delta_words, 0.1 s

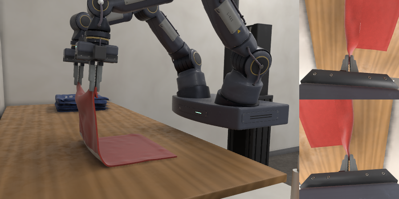R -272 54 981, -7 100 -3, -90 -8 -42, 4. L -155 54 728, -7 100 -3, 91 8 41, 4. Base. Camera 1086, 0 12 99, 100 -1 0

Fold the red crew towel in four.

R right 1 down 3 cw 1 close 4 L right 1 down 3 tipaway 0 close 4 B500500500
